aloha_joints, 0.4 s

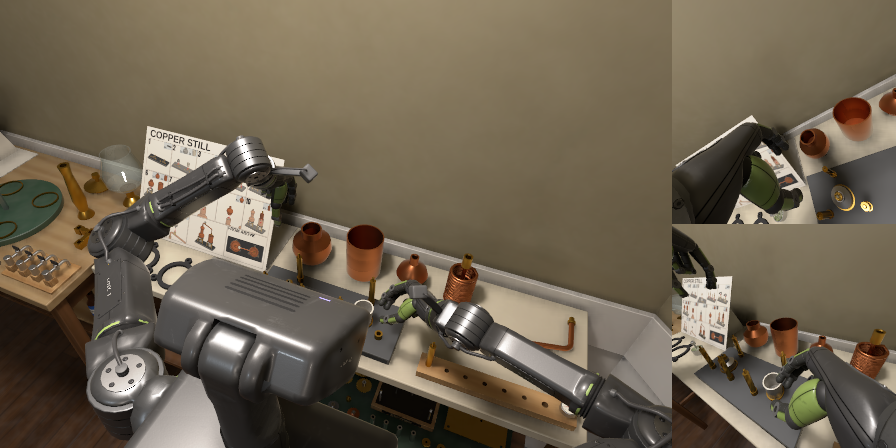R joints 87 52 -95 122 -120 34 -95, 446 -27 136, -13 66 -74, 97 22 3, 23, tips 15 28 124, 23 66 125, 6 66 125, -10 40 66, -21 39 59. L joints 88 48 -57 106 62 -104 57, 517 240 267, 0 0 -100, -98 -19 0, 58, tips 15 -10 124, 23 -83 126, 6 -83 125, -10 -40 66, -21 -39 60. Torso joints 411. Base. Camera -141 -159 909, 69 29 -67, 39 -92 1
[1.536, 0.835, -0.997, 1.851, 1.086, -1.807, 0.995, 0.60, 0.015, -0.010, 0.124, 0.023, -0.083, 0.126, 0.006, -0.083, 0.125, -0.010, -0.040, 0.066, -0.021, -0.039, 0.060, 1.518, 0.905, -1.652, 2.125, -2.096, 0.589, -1.651, 0.24, 0.015, 0.028, 0.124, 0.023, 0.066, 0.125, 0.006, 0.066, 0.125, -0.010, 0.040, 0.066, -0.021, 0.039, 0.059, 0.411, 0.000, 0.000, 0.000]

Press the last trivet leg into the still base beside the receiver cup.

[1.537, 0.834, -0.998, 1.849, 1.085, -1.807, 0.993, 0.60, 0.015, -0.011, 0.124, 0.023, -0.083, 0.126, 0.006, -0.084, 0.125, -0.010, -0.040, 0.065, -0.021, -0.039, 0.060, 1.514, 1.206, -1.703, 2.173, -1.859, 0.438, -1.893, 0.24, 0.015, 0.028, 0.124, 0.023, 0.065, 0.125, 0.006, 0.066, 0.125, -0.010, 0.040, 0.065, -0.021, 0.039, 0.060, 0.410, 0.000, 0.000, 0.000]
